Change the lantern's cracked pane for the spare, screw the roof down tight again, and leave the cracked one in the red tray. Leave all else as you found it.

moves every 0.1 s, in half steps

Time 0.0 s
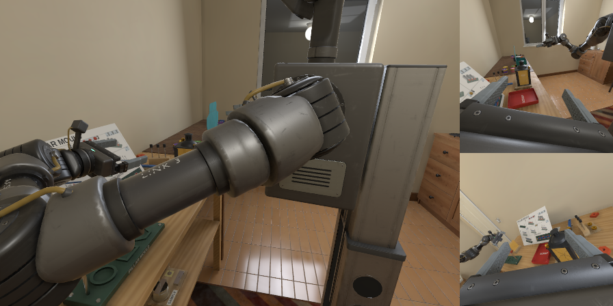C517 R499535541406507466470536588110e604565529 L427549411542507591587527458110e444544297

R500502500 L500502500500500500460
L498500498496498498460
L496498498490494496460
L494496496480490494460
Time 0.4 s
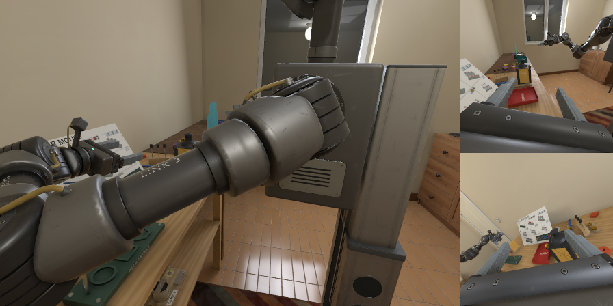C517 R499535541406507466470536588110e604565529 L427549410539511591588523459075e444543297

L492494494472486492468
L490492492468482490500
L490492492468482488500
L490492490468480488500
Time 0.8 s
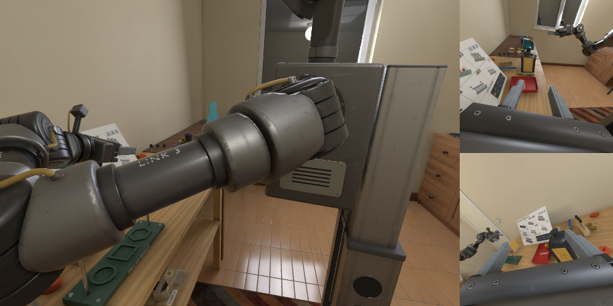C517 R499535541406507466470536588110e604565529 L425547409530528591594508467050e444537294

L488492490468478490500
L488492490468476490500
L488490490470476490500
L488490490472474490500
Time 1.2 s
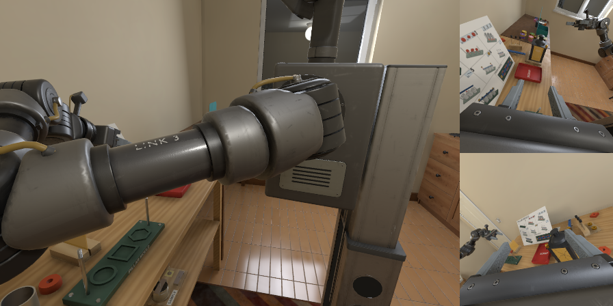C517 R499535541406507466470536588110e604565529 L422544407517546587598495483050e442529293

L488490490472472490500
L488490490474472492500
L488490490476470494500
L488488490478468494500
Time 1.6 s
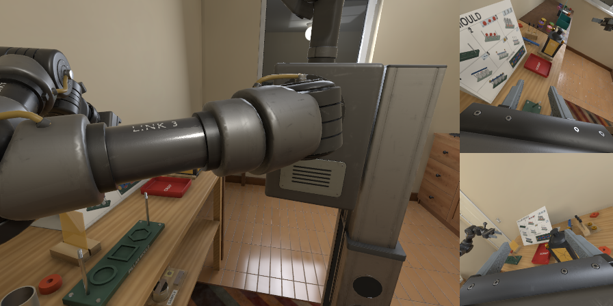C517 R499535541406507466470536588110e604565529 L420542405502561579599488506050e440522295

L488488488478466494500
L486488488480464496500
L488488488482464496500
L488488488484464498500e492448520
